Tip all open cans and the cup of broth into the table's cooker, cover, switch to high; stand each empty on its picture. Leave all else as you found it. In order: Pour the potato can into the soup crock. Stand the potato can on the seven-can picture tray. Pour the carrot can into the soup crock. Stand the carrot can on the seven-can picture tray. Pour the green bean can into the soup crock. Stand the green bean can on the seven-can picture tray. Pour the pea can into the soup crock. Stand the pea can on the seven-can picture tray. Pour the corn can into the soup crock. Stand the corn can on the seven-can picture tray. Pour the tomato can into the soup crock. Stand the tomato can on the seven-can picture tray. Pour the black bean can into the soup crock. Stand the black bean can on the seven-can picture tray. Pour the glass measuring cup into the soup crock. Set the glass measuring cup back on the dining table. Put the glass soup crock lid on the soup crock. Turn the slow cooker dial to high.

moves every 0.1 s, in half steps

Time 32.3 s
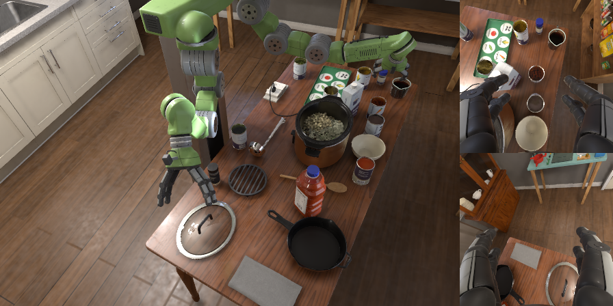C548 R456699386504570429404524517126t518426647i518574647m482574647r482426647e459714479 L655740570516587547595499468091t519553646i518447646m482446647r482554646e574701567

R499540503e500542500 L498540501e502540499
R499550503e501550502 L499550503e502546499
R499556503e502554504 L499554503e500550500
R498554501e501552502 L497552504e500550500
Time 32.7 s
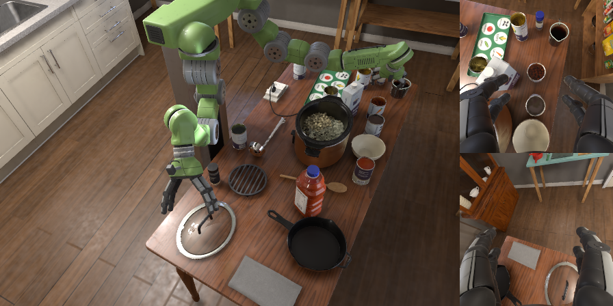C548 R456710386504570429404524517126t518426647i518574647m482574647r482426647e459724480 L655750570516587547595500468091t519553646i518447646m482446647r482554646e574710567

R498546501e502548499 L496546502e502548499
R496544502e502546499 L498546501e502546499
R497546504e502548499 L498548501e502546499
R499546503e502548499 L498546501e502546499
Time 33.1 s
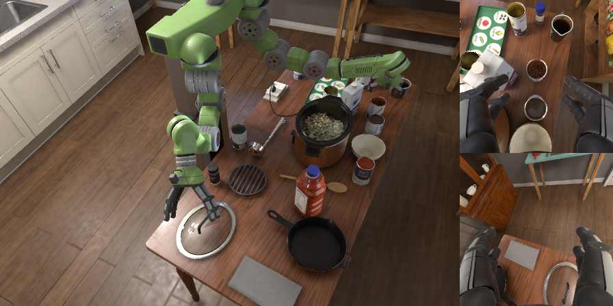C548 R456719386504570429404524517126t518426647i518574647m482574647r482426647e459734480 L655761570516587547595499468091t519553646i518447646m482446647r482554646e574720567

R499544503e501546497 L498544501e502546499
R498542501e501546497 L499544503e502546499
R498546501e502546499 L497546504e502546499
R498544501e500546500 L497544504e502544499
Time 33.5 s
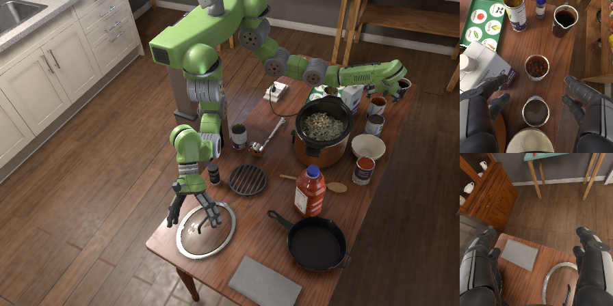C548 R456729386504570429404524517126t518426647i518574647m482574647r482426647e459743479 L655770570516587547595500468091t519553646i518447646m482446647r482554646e574730567

R499542503e502544499 L498542501e502542499
R497540504e502544499 L498542501e502542499
R499542503e502542499 L498542501e502542499
R498542501e502542499 L498540501e502542499
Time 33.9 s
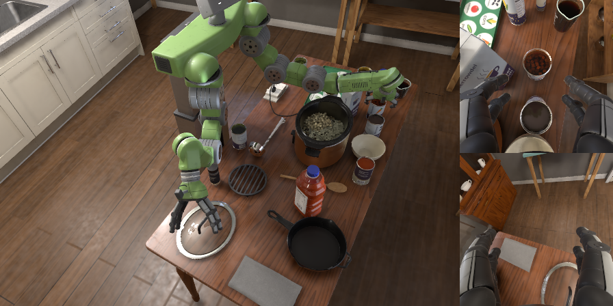C548 R456738386504570429404524517126t518426647i518574647m482574647r482426647e459752480 L655779570516587547595499468091t519553646i518447646m482446647r482554646e574739567

R498542501e502542499 L499540503e502542499
R498536501e501540497 L499536503e502540499
R499528503e499534494 L497528504e502536499
R499516503e500522496 L498516501e502522499
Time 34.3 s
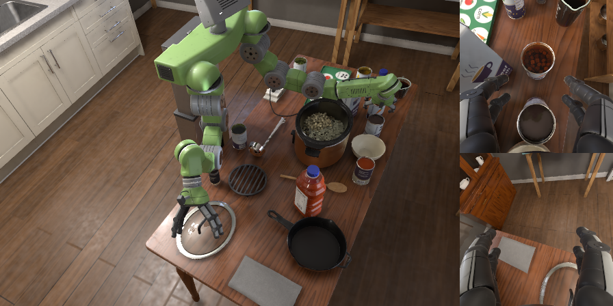C548 R456745386504570428404524517126t518426647i518574647m482574647r482426647e459760479 L655786570517587547595499468091t519553646i518447646m482446647r482554646e574747567

hold
L498500501
hold
hold
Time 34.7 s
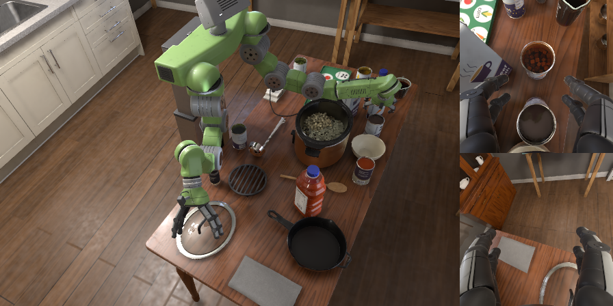C548 R456745386504570428404524517126t518426647i518574647m482574647r482426647e459761479 L655786570516587547595499468091t519553646i518447646m482446647r482554646e574748567

hold
L503516516t500503500i500498500m500498499r500502500
L511534532t500504500i500496500m500496499r500504500
L516552548m500497500r500503501
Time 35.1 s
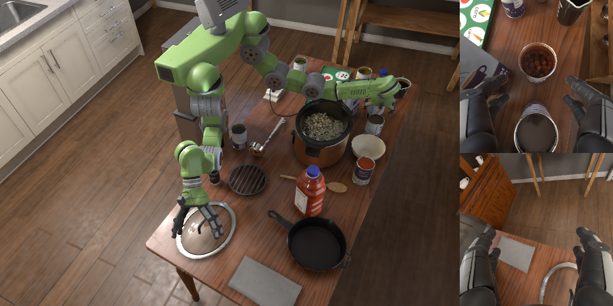C548 R456745386505570429404524517126t518426647i518574647m482574647r482426647e459762479 L656790573516587547595500468095t519556646i518445646m482445646r482555646e574750569

L518558551500500500500m500498500
L515556550
L512548543
L509536533
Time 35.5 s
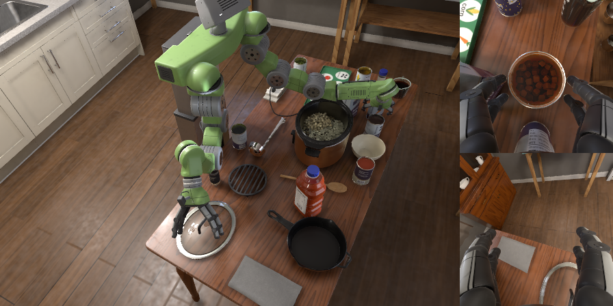C548 R456745386504570429404524517126t518426647i518574647m482574647r482426647e459762479 L660802583515587547595500468098t519557646i518443646m482443646r482557647e576753573

L505526524
L502518519
L502514513
L501508506
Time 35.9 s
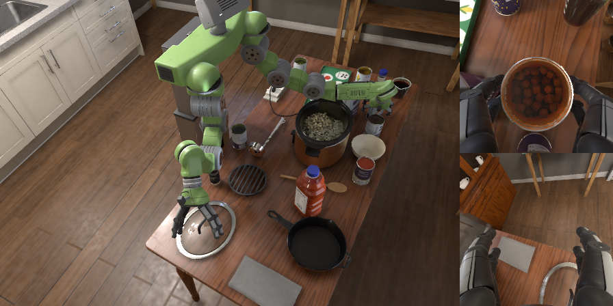C548 R456745386504570429404524517126t518426647i518574647m482574647r482426647e459762479 L661806587516587547595500468098t519557646i518443646m482443646r482557647e576754575

hold
hold
hold
hold
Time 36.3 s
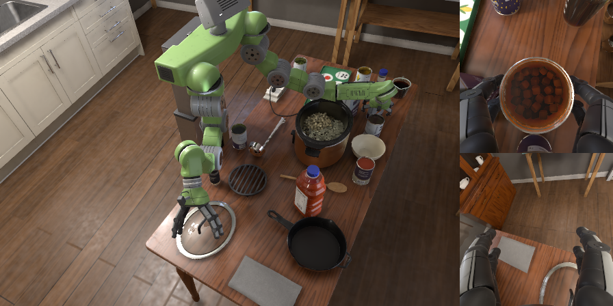C548 R456745386504570429404524517126t518426647i518574647m482574647r482426647e459762479 L661806587516587547595500468098t519557646i518443646m482443646r482557647e576755575

hold
Lt500493500i500506500m500505500r500496500
hold
Lt500495500i500506500m500506500r500496500
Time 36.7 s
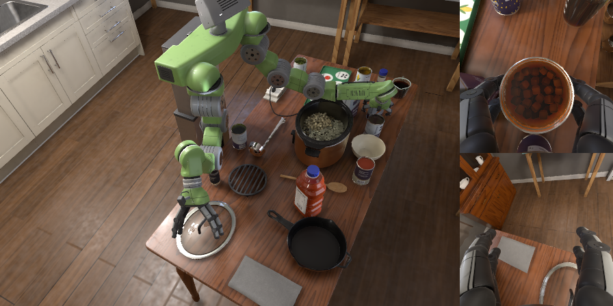C548 R456745386504570429404524517126t518426647i518574647m482574647r482426647e459762479 L661806587516587547595500468087t519551646i518448646m482447646r482554647e576755575

Li500506500m500506500r500496500
Li500506500m500506500r500496500
Lt500499500i500506500m500506500r500496500
Lt500497500i500506500m500506500r500496500
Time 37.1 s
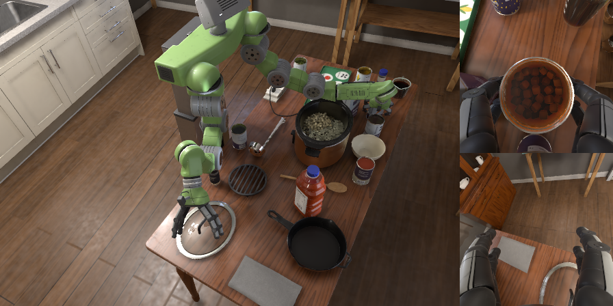C548 R456745386504570429404524517126t518426647i518574647m482574647r482426647e459762479 L661806587516587547595500468080t519550646i518454646m482454646r482550647e576755575

Lt500496500i500505500m500505500r500496500
Lt500496500i500505500m500505500r500495500
Lt500496500i500505500m500505500r500495500
Lt500497500i500505500m500505500r500495500
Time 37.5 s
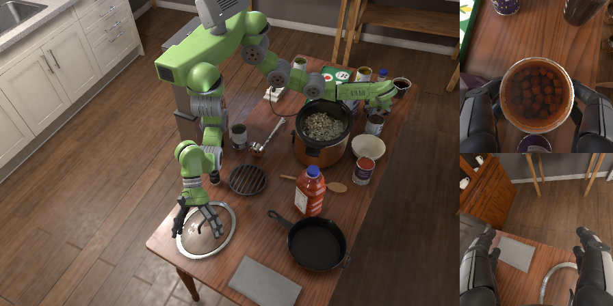C548 R456745386504570429404524517126t518426647i518574647m482574647r482426647e459762479 L661806587516587547595500468069t519545646i518460646m482459646r482544647e576755575

Lt500496500i500505500m500505500r500495500
Lt500495500i500505500m500500501r500495500
R498498501 Lt500495500i500499500m500499500r500495500
Lt500495500i500499500r500500499
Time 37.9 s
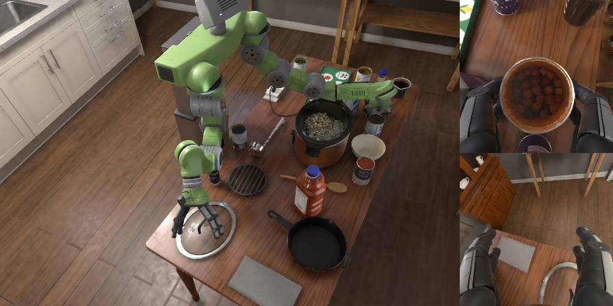C548 R456745386504570428404524517126t518426647i518574647m482574647r482426647e459762479 L661806587516587547595500468062t519540646i518461646m482459647r482541647e576755575

Lt500495500r500501500
Lt500495500
Lt500497500i500507500m500507500r500493500
Lt500491499i500516498m500517498r500483498
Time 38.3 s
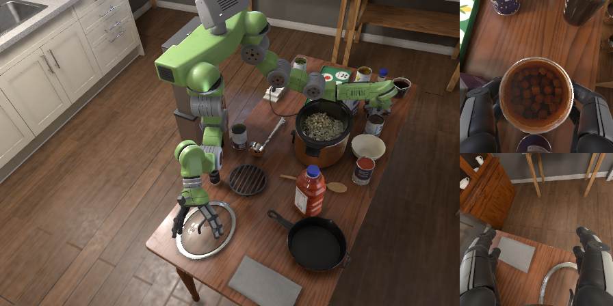C548 R456745386504570429404524517126t518426647i518574647m482574647r482426647e459761479 L661806587516587547595500468060t519538647i518462647m482460647r482540647e576755575

Lt500484497i500525495m500525495r500475495
L498490501t500482496i500526494m500526494r500473494
L498478501t500482496i500526494m500526494
L498452501
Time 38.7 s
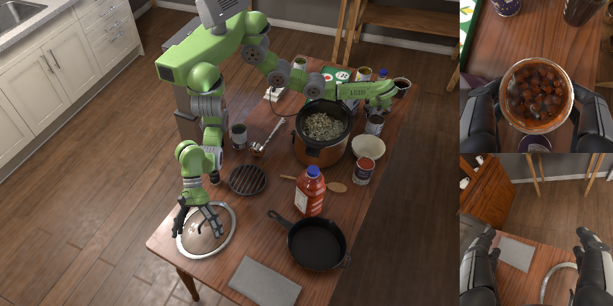C548 R456745386504570428404524517126t518426647i518574647m482574647r482426647e459761479 L661805587516587547595500468057t519536646i518463647m482461646r482539646e576754575

L498422501t499482496
L498396501
L497382499
L491386482500502500500
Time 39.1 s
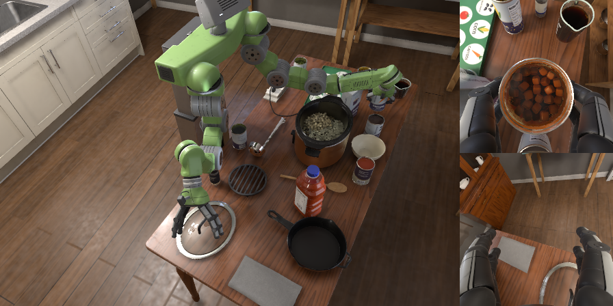C548 R456745386504570428404524517126t518426647i518574647m482574647r482426647e459761479 L661784587517587547595499468057t519536646i518463647m482461646r482539646e577748575

L480402454501510502500
L468424424501518502500
L460440408503522501500
L457448401500526500500
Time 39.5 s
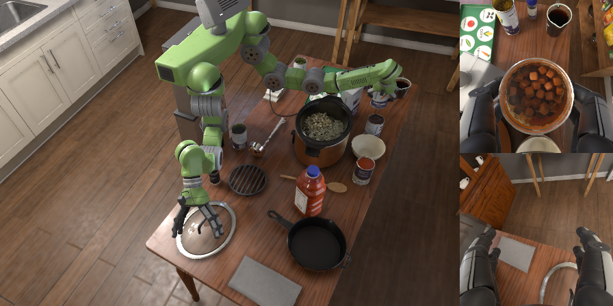C548 R456745386504570428404523517126t518426647i518574647m482574647r482426647e459761479 L655770571522586545590500456057t518536646i518463647m482461646r482539646e573743569

L454454400500528500500
L454458400500530500500
L456460399501532502500
L456460399501532502500
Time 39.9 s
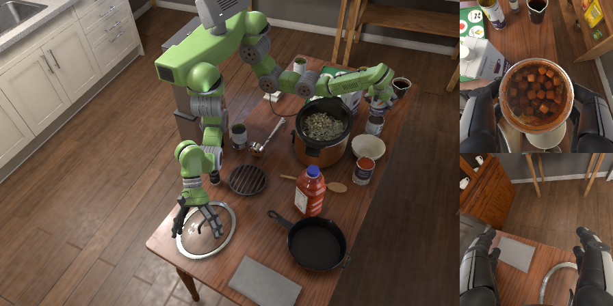C548 R456745386504570429404524517126t518426647i518574647m482574647r482426647e459761479 L646762551532586539578500437057t518536646i518463647m482461646r482539646e566741561

L456462399500532500500
L457462401500530500500
L455462402500528500500
L456460404498526501500
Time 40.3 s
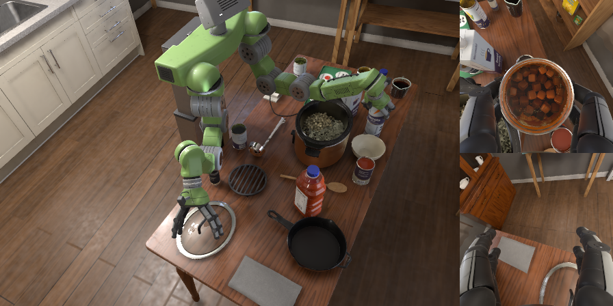C548 R456745386504570429404524517126t518426647i518574647m482574647r482426647e459761479 L637755530539586532563500422057t518536646i518463647m482461646r482539646e559737553

L457462405498524501500
L465464417498518501500
L471470434500514500500
L481478460500508500500
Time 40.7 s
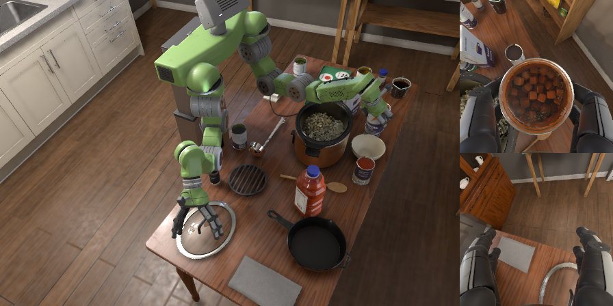C548 R456745386504570429404524517126t518426647i518574647m482574647r482426647e459761479 L631749513543586527553501415057t518536646i518463647m482461646r482539646e556731545

L490488483
hold
hold
hold
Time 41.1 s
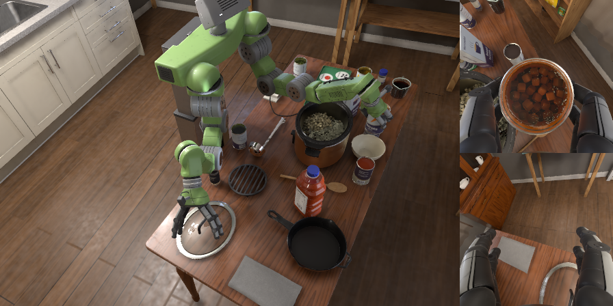C548 R456745386504570429404524517126t518426647i518574647m482574647r482426647e459761479 L630749512543586527552500415057t518536646i518463647m482461646r482539646e555730544

hold
L497496504
hold
L498494505
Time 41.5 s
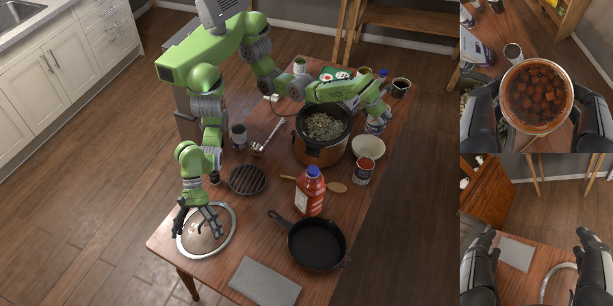C548 R456745386504570429404524517126t518426647i518574647m482574647r482426647e459761479 L630749512543586527552500415057t518536646i518463647m482461646r482539646e555730544

hold
hold
hold
hold
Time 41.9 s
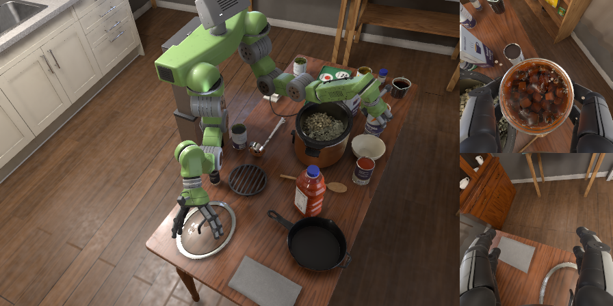C548 R456745386504570429404524517126t518426647i518574647m482574647r482426647e459761479 L630748512543586527552500415057t518536646i518463647m482461646r482539646e555730544

B497499500
B487497500
B474493500
B460490500
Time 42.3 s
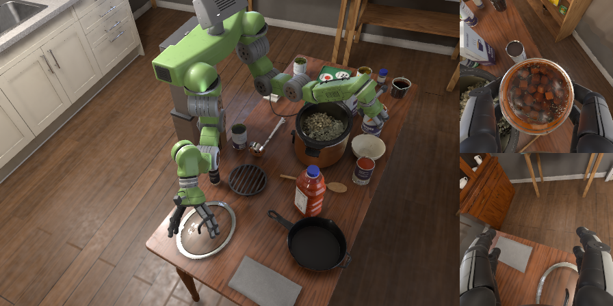C548 R451745388504570429404523517126t518426647i518574647m482574647r482426647e454761480 L625750514542587527552501415057t518536646i518463647m482461646r482539646e550730546

B449487500
B441485500
B438483500
B437483500
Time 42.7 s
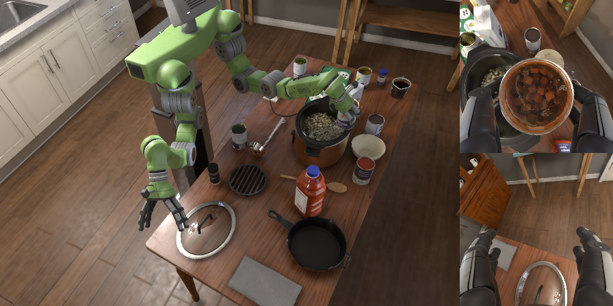C548 R424745394505570428404524517126t518426647i518574647m482574647r482426647e431761486 L598748520543586527552500415057t518536646i518463647m482461646r482539646e527730551

B442485500
B448487500
B458489500
B471492500
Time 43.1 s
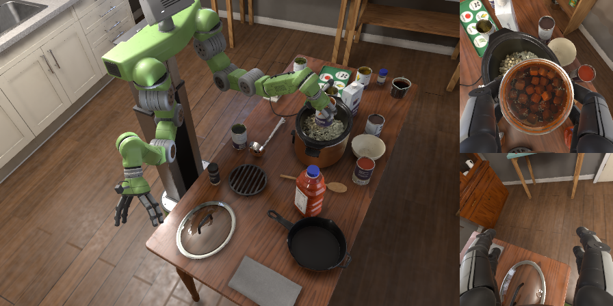C548 R404745399505570428404524517126t518426647i518574647m482574647r482426647e409761491 L578748525543586526552500415057t518536646i518463647m482461646r482539646e506730556

B485496500
L506502499
hold
hold
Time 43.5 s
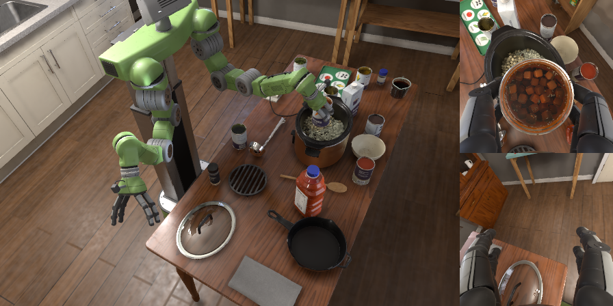C548 R403745399504570429404523517126t518426647i518574647m482574647r482426647e406761492 L577749525542587527552501415057t518536646i518463647m482461646r482539646e502730557

hold
hold
hold
hold
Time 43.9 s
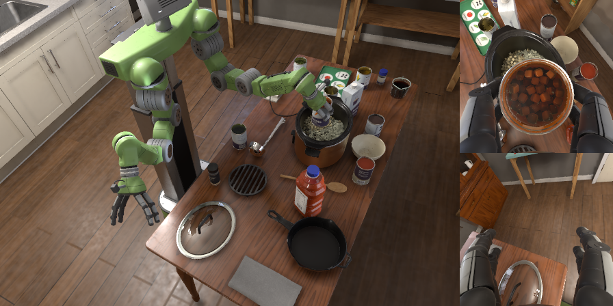C548 R402745399505570429404524517126t518426647i518574647m482574647r482426647e405761492 L576748525543586527552500415057t518536646i518463647m482461646r482539646e502730557

hold
hold
hold
hold
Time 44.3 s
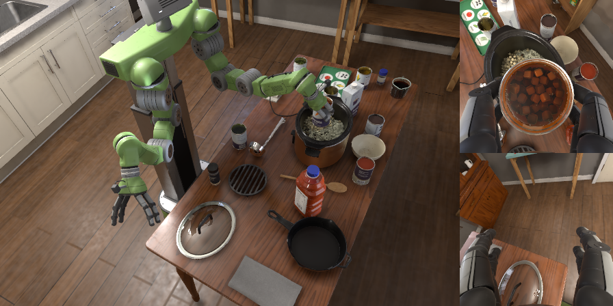C548 R403745399504570429404523517126t518426647i518574647m482574647r482426647e406761492 L577749525543586527552500415057t518536646i518463647m482461646r482539646e502730557

hold
L496510502
L500528500498500501500
L505536497493492503500
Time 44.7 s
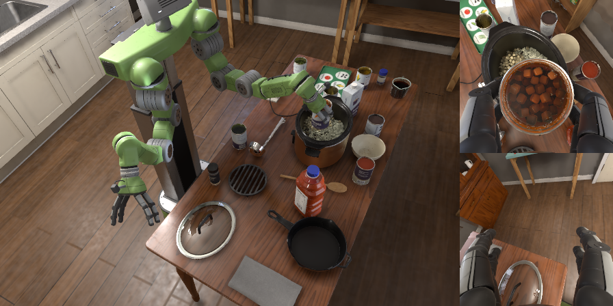C548 R402745399505570429404524517126t518426647i518574647m482574647r482426647e405761492 L577753525542587526553500415057t518536646i518463647m482461646r482539646e502732558

L508528494485482505500
L510514489476468505500
L513500485469456506500
L517490485469450504500e539470493
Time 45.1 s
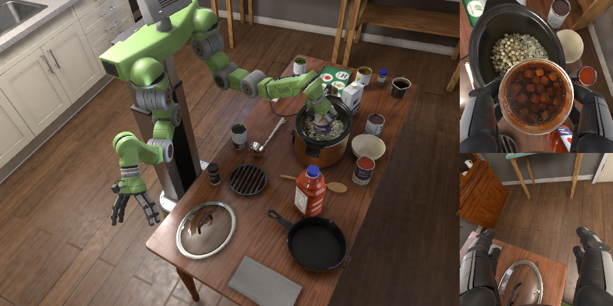C548 R403745399504570429404524517126t518426647i518574647m482574647r482426647e405761492 L579756522532593520573489432057t518536646i518463647m482461646r482539646e507732557

L520490490472448502500e535468494
L522494491476446501500
L525494497479444497500
L527494500481444493500
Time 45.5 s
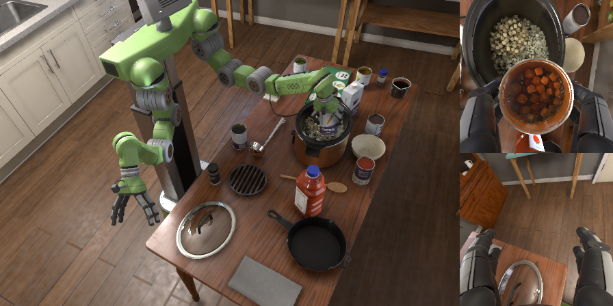C548 R403745399504570429404524517126t518426647i518574647m482574647r482426647e405761492 L584756519525595516593481467057t518536646i518463647m482461646r482539646e514727555

L526494503481446493500
L528494507483448493500
L527494509485448492500
L526494512487448491500
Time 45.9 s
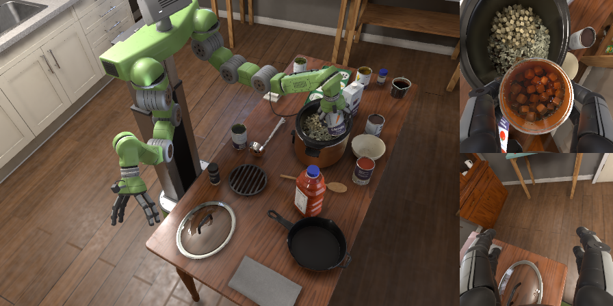C548 R403745399505570429404524517126t518426647i518574647m482574647r482426647e405761492 L590755520524596515597475506057t518536646i518463647m482461646r482539646e519726555

L525494515488450488500
L524494517488452488500
L522496518489452487500
L519496522490454485500
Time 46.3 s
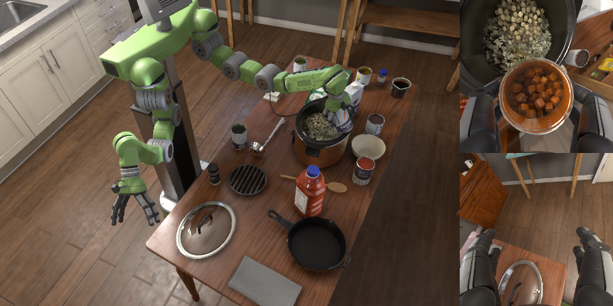C548 R403745399504570429404524517126t518426647i518574647m482574647r482426647e405761492 L596755523526595516586469541057t518536646i518463647m482461646r482539646e522725555

L518496523490454485500
L518496524491456482500
L518496524493458481500
L515498526494460478500
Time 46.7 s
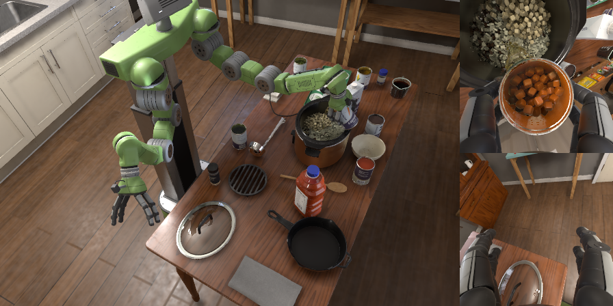C548 R403745399504570429404524517126t518426647i518574647m482574647r482426647e405761492 L601756527532592520565463566057t518536646i518463647m482461646r482539646e522727556

L512498525494462478500
L510498526495466476500
L510500526496468473500
L509502524499470470500
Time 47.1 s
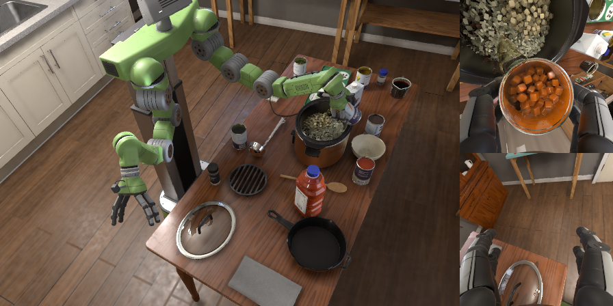C548 R403745399504570429404524517126t518426647i518574647m482574647r482426647e405761492 L604756532543587526539456581057t518536646i518463647m482461646r482539646e521734557

L509502522500472467500
L506504522502476463500
L505506520503478461500
L503508516505482460500
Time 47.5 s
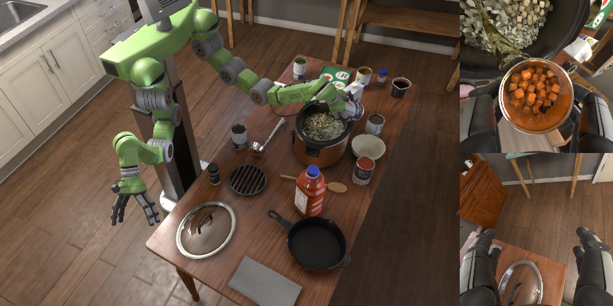C548 R403745399504570429404524517126t518426647i518574647m482574647r482426647e405761492 L606757536558573535512449585057t518536646i518463647m482461646r482539646e516745557

L501510515507484459500
L498510514507486459500
L496506511509488458500
L494498510511492459500
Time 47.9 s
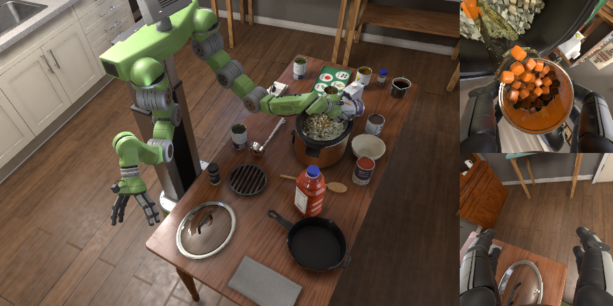C548 R403745399504570429404524517126t518426647i518574647m482574647r482426647e405761492 L607758539573552545489444582057t518536646i518463647m482461646r482539646e509756558

L490492507511494459500
L489482505510494457500
L486476502510494457500
L480468501512496456500
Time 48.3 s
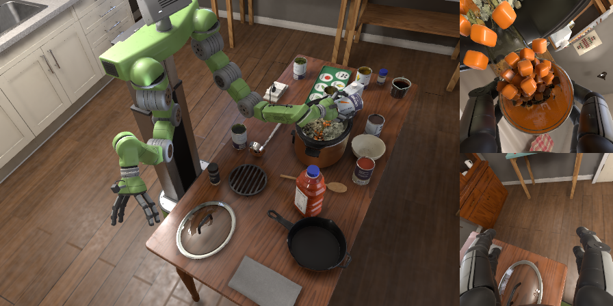C548 R403745399504570429404524517126t518426647i518574647m482574647r482426647e405761492 L605755539582528550471445578057t518536646i518463647m482461646r482539646e502764559

L479464499512498456500
L479466499513498454500
L479472497512500456500
L480482496510500462500
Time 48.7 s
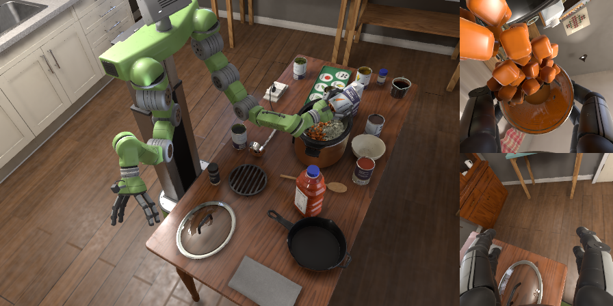C548 R402745399504570429404524517126t518426647i518574647m482574647r482426647e405761492 L601747538585494552453451573057t518536646i518463647m482461646r482539646e497769560

L484488499509500469500
L492496502507500481500
hold
hold
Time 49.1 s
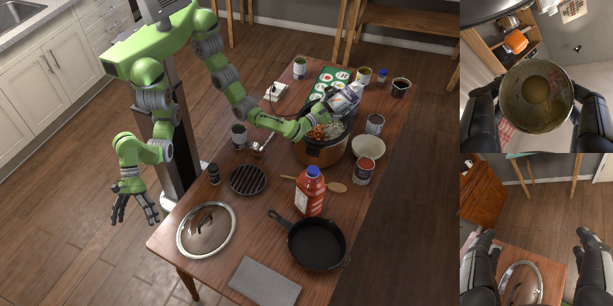C548 R403745399504570429404524517126t518426647i518574647m482574647r482426647e406761492 L599746538584483551447454572057t518536646i518463647m482461646r482539646e495771562

L497498504
hold
L499498503
hold
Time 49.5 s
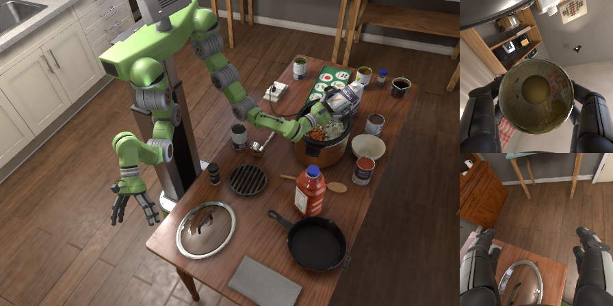C548 R402745399505570429404524517126t518426647i518574647m482574647r482426647e406761492 L599746538584483551447454571057t518536646i518463647m482461646r482539646e495771562

hold
hold
hold
hold
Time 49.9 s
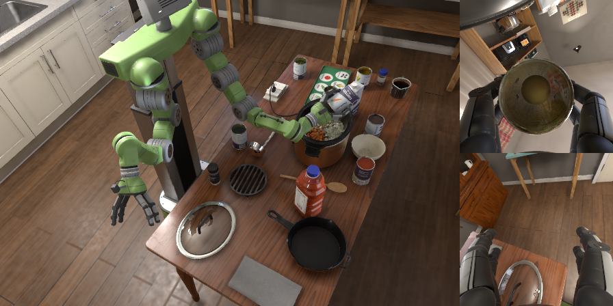C548 R403745399504570429404524517126t518426647i518574647m482574647r482426647e406761492 L599746538584483552447454571057t518536646i518463647m482461646r482539646e495771561

L498498505
hold
hold
hold
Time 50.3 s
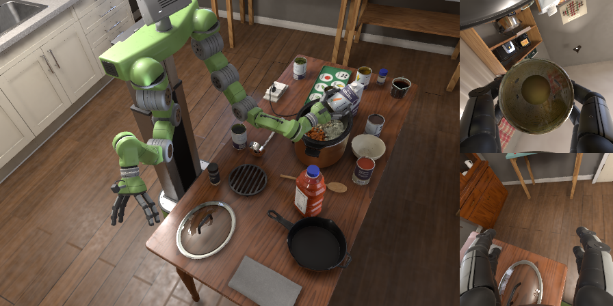C548 R403745399504570429404524517126t518426647i518574647m482574647r482426647e405761492 L599746538584483552447454571057t518536646i518463647m482461646r482539646e495771562

L507504505494500516500
L517512507490498534500
L525526510485498552500
L529542510480502565500
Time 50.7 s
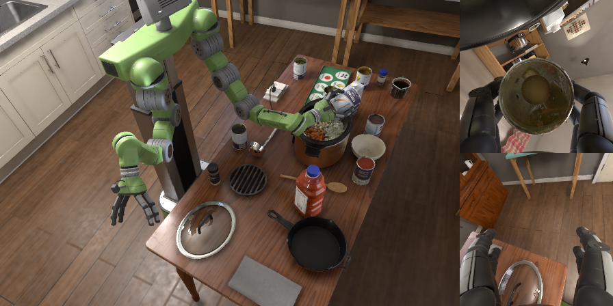C548 R402745399505570429404524517126t518426647i518574647m482574647r482426647e405761492 L602749539585504553456448574057t518536646i518463647m482461646r482539646e498768560

L528544507478506575500
L522536500480510578500
L513514494481514580500
L505494487483520579500
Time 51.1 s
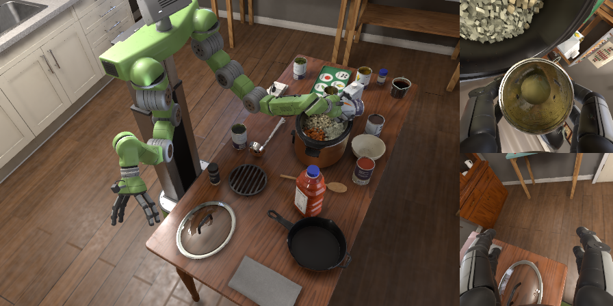C548 R403745399505570429404524517126t518426647i518574647m482574647r482426647e406762492 L607758538569559542496445583057t518536646i518463647m482461646r482539646e508756558

L494480478486528578500
L488476479492536571500
L493458512497542553500
L501442557500548538500
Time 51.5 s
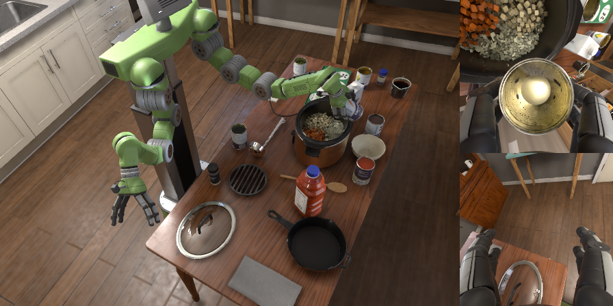C548 R403745399505570429404524517126t518426647i518574647m482574647r482426647e405761492 L605753537545585525540455580057t518536646i518463647m482461646r482539646e520737558

L508448590502550528500
L512464603505552524500
L513478605509554522500
L513484600511556523500
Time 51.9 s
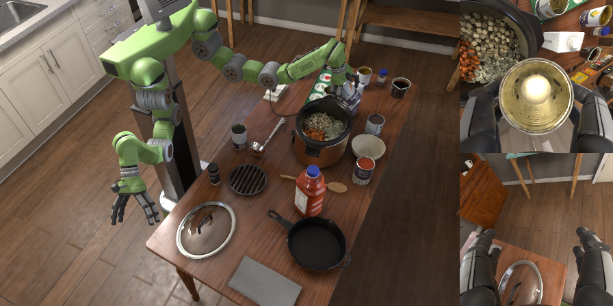C548 R403745400505570429404524517126t518426647i518574647m482574647r482426647e405761492 L607746553538591514570461560057t518536646i518463647m482461646r482539646e526733571

L512488599514556524500
L512490599518554524500
L509494598520552524500
L509498598521552521500
